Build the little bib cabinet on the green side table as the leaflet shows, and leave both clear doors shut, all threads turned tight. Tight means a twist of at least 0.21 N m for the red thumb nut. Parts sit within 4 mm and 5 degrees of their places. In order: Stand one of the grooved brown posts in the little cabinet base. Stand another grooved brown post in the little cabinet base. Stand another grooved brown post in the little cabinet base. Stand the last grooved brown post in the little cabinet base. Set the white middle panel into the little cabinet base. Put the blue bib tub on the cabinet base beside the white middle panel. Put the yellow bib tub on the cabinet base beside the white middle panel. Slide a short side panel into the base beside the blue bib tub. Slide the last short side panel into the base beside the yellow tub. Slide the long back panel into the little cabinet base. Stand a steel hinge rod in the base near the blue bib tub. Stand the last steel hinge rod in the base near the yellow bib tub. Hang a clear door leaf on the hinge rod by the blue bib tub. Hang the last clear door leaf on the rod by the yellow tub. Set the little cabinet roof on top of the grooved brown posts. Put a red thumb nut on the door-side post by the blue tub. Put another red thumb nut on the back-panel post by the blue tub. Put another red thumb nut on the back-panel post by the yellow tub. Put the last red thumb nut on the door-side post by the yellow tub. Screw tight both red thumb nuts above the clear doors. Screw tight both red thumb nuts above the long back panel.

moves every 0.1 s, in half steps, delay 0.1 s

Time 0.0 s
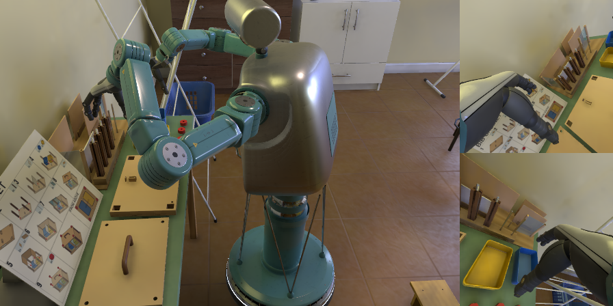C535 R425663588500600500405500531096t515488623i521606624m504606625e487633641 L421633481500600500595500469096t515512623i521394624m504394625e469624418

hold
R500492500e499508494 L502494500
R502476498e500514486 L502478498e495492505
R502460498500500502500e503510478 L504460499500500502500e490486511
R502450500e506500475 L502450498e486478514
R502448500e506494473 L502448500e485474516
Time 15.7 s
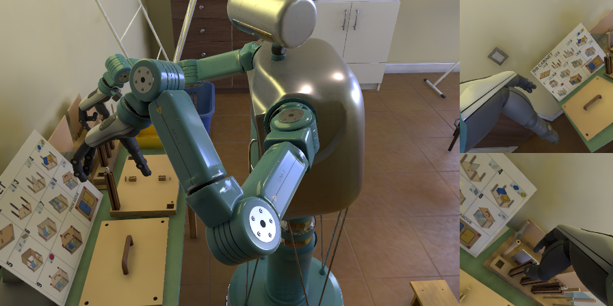C535 R391665523500600500400500494022t515521624i515573625m506544574e464640573 L448616399500600500600500506096t515512623i521394624m504394625e510616360

R494504513
hold
hold
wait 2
R500510500
R500520500
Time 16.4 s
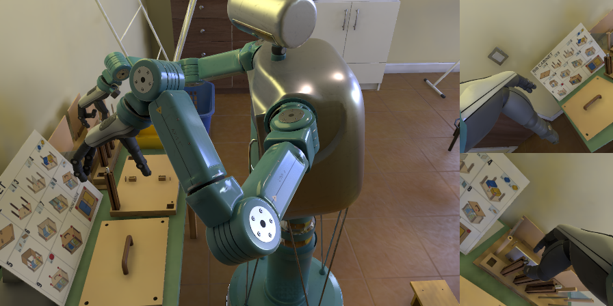C535 R389665527499600500400499494022t515521624i515573625m506544574e465641575 L448616399500600500600500506096t515512623i521394624m504394625e510616360

R500534500
R500540498t500502500i500498500
R502536498t500505500i500496500
R502528500
R500514500i500496500
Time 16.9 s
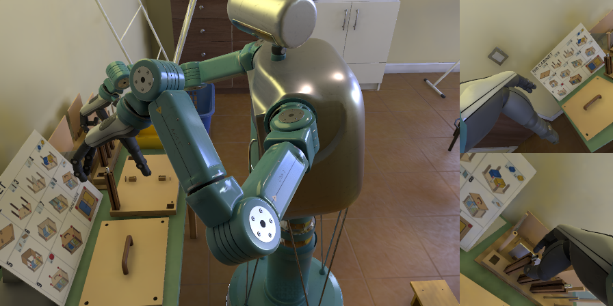C535 R389673527500600500400500494019t515523624i516571625m506544574e467644575 L448616399500600500600500506096t515512623i521394624m504394625e510616360

Rt500503500i500496500
Rt500503500i500496500
R500500500t500503500i500496500
Rt500503500i500496500
Rt500503500i500496500
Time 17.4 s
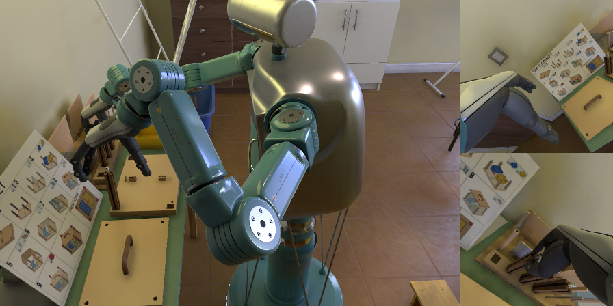C535 R389675527500600500400500494011t515529624i516565625m506544574e467645575 L448616399500600500600500506096t515512623i521394624m504394625e510616360

Rt500503500i500495500
Ri500497499
Rt501507498i501492497m500500498
Rt501513496i502488495m500500497
R500498500t501514496i502488496
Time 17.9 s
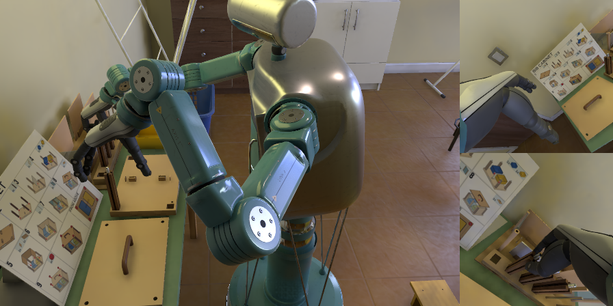C535 R389675527500600500400500494009t515530624i516562625m506544574e467645575 L448616399500600500600500506096t515512623i521394624m504394625e510616360

R500488500t501514496i502487496m500500497
R500474500t501514496m500500497
R500454500m500500497
R502438498500498500500i501486496m500500497
R511440494500492500500t501515496m500500497
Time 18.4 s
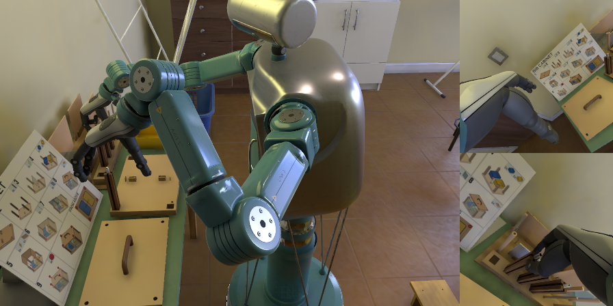C535 R389670527500600500400500495007t515531624i516562625m506544569e466643575 L448616399500600500600500506096t515512623i521394624m504394625e510616360

R522454487502486502500m500500497
R540476478501476504500e507496521
R553494470499468504500m500500497e514508528
R560506465499464504500e518516527
R560508463499464506500
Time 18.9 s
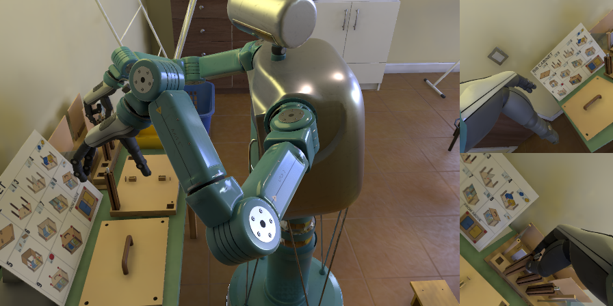C535 R397660522497600500403497478007t515531624i515562625m506544565e466640579 L448616399500600500600500506096t515512623i521394624m504394625e510616360

R560506465499464506500
R562508465499462506500
R560508465499462506500
R560508465499464506500
R562508463499464504500
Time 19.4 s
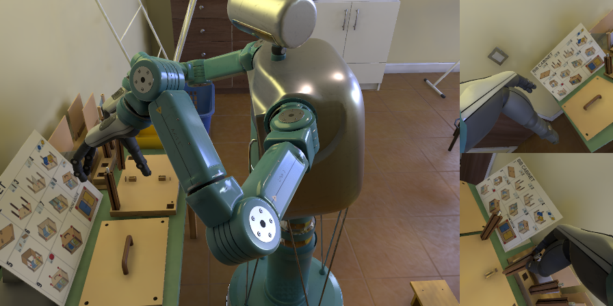C535 R415663512490599498418491444007t515531624i515562625m506544563e472646585 L448616399500600500600500506096t515512623i521394624m504394625e510616360

R562508463499462504500
R560508465499462506500
R560508465499462506500
R560508465499464504500
R560506465499464504500
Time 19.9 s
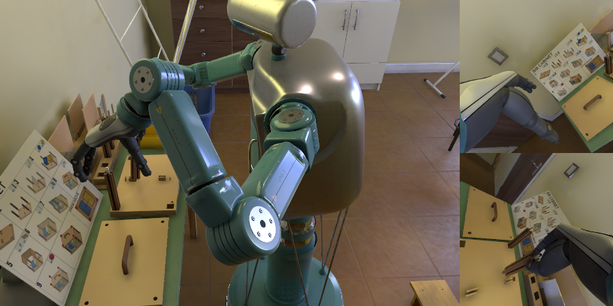C535 R431665502486599493442487419007t515531624i515562625m506544563e475649587 L448616399500600500600500506096t515512623i521394624m504394625e510616360

R560506465499462506500
R562508465499462506500
R562508465499464506500
R560508465499464506500
R560508465499462506500
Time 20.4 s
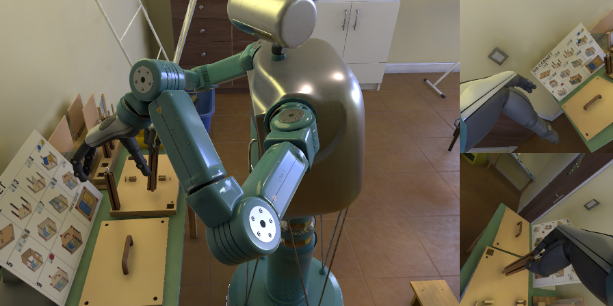C535 R445666493484598488470484406007t515531624i515562625m506544563e475651586 L448616399500600500600500506096t515512623i521394624m504394625e510616360

R560508465499462506500
R556508468499466504500
R547510473499472504500
R531510481499480504500
R518508491500488502500
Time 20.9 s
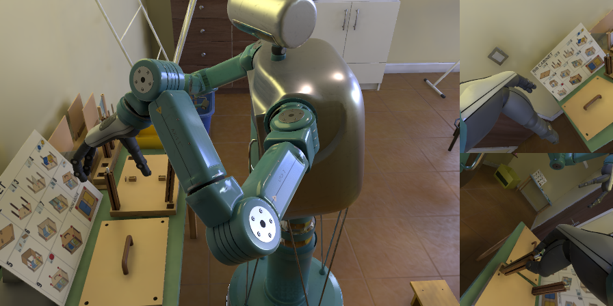C535 R461669484483597482504483402007t515531624i515562625m506544563e475653581 L448616399500600500600500506096t515512623i521394624m504394625e510616360

R507504497
R502502498
hold
hold
hold
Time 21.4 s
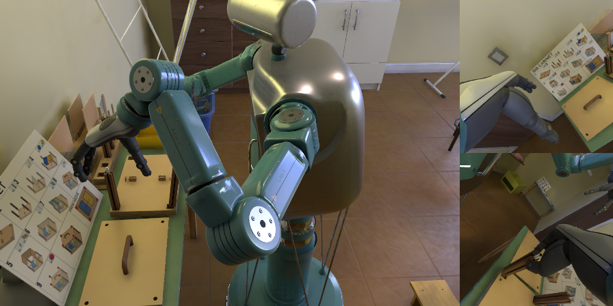C535 R463670483483597482507483402007t515531624i515562625m506544563e475654581 L448616399500600500600500506096t515512623i521394624m504394625e510616360

hold
hold
R491502503498502502500
R485506504497504504500
R487510504
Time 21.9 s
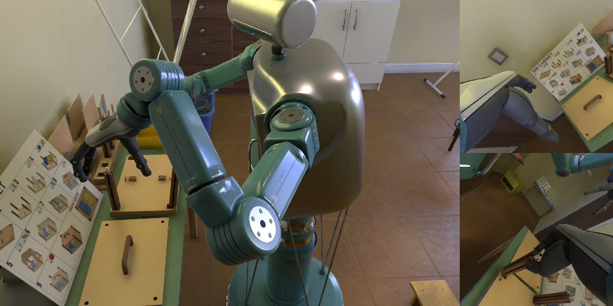C535 R461670483483597481506482402007t515531624i515562625m506544563e475654582 L448616399500600500600500506096t515512623i521394624m504394625e510616360

R496510501
R503506505498500500500
R507502507
R509500509
R507500507502500498500
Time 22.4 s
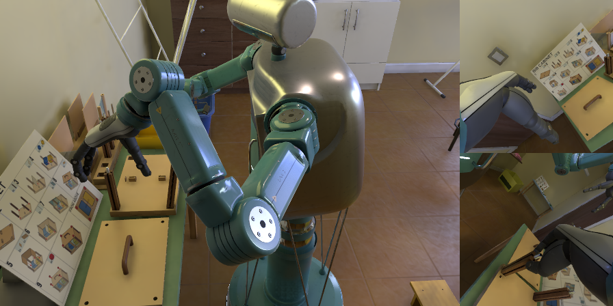C535 R461672484482596480506481402007t515531624i515562625m506544563e477655584 L448616399500600500600500506096t515512623i521394624m504394625e510616360

R491500491511500492500
R476498472519500483500
R467500463523500479500
R467502463523500479500
R478504474516500486500
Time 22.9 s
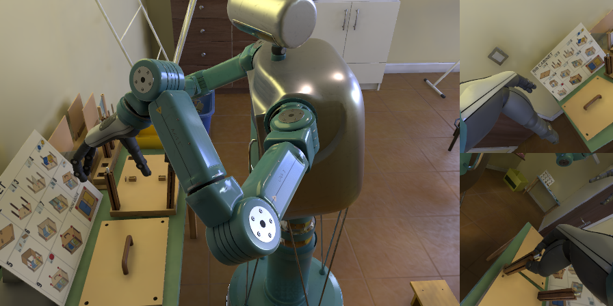C535 R458672481492599491504492400007t515531624i515562625m506544563e470652574 L448616399500600500600500506096t515512623i521394624m504394625e510616360

R488504486
hold
hold
R500500500
hold
R500502500
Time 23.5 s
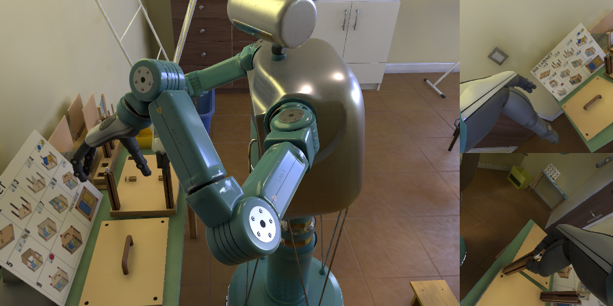C535 R455673477498600499504499400007t515531624i515562625m506544563e467649568 L448616399500600500600500506096t515512623i521394624m504394625e510616360

R500506500
R500508500
R500510500
R500510500t501511497i502489497m500501500
Rt500504499i501496499
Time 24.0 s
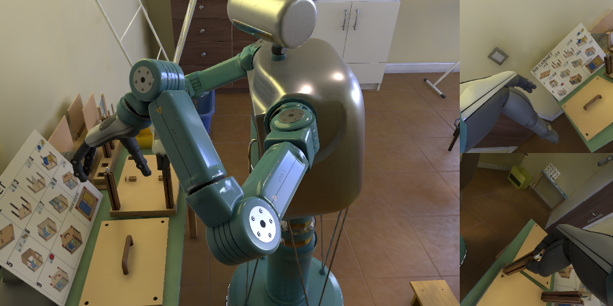C535 R455675477498600498504499400007t515531624i515562625m506544563e467650568 L448616399500600500600500506096t515512623i521394624m504394625e510616360

R500502500t500499500i500501500m500499500
Rt500499500m500499500
Rt500498500i499502500
Rt500498500i500502500
Rt500494500i500506500m500500502
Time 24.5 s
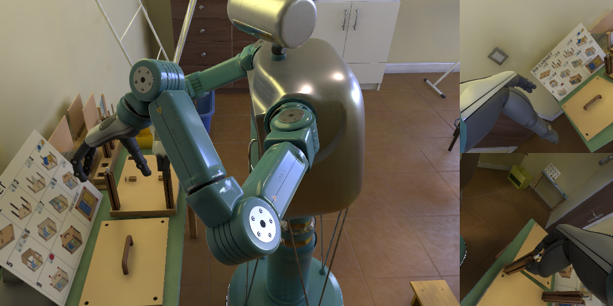C535 R455676477498600498504499400011t515528624i515565626m506544563e467650568 L448616399500600500600500506096t515512623i521394624m504394625e510616360

Rm500500504
hold
Rm500500506
Rm500500503
Rm500500502
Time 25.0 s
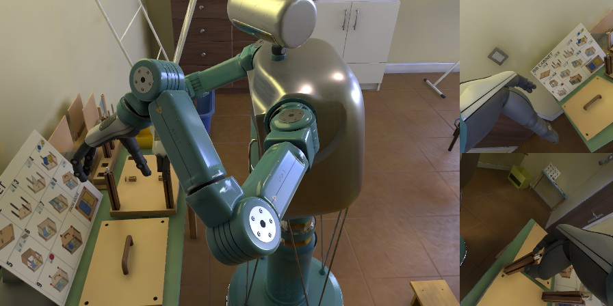C535 R455676477498600498504499400019t515523624i515570626m506543569e467650568 L448616399500600500600500506096t515512623i521394624m504394625e510616360

Rm500500502
hold
Rm500500502
Rm500500502
Rm500500502
R500498500m500500502
R500488500m500500502
R500476502t500498500i500502500
R495462505500504500500
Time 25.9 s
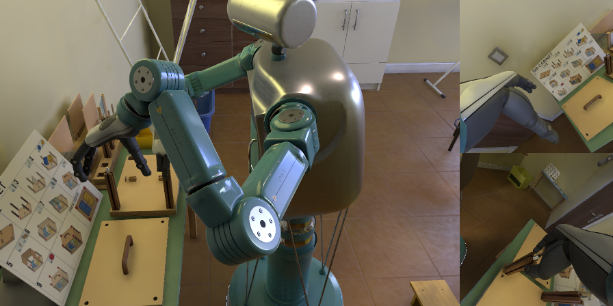C535 R455673477498600499504499400019t515523624i515571626m506543574e467649568 L448616399500600500600500506096t515512623i521394624m504394625e510616360

R488452510500508500500
R474460524500516500500
R460478538500526500500
R450490547500534500500
R445496552500538500500
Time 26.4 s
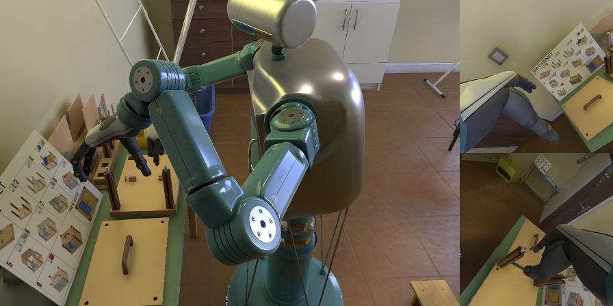C535 R447665485498600499486498401022t515521624i515573626m506543574e466645573 L448616399500600500600500506096t515512623i521394624m504394625e510616360

R443498554500538498500
R443500554500538498500e512490540
R443500554500538500500
R443500552500538500500
R443500552500538500500
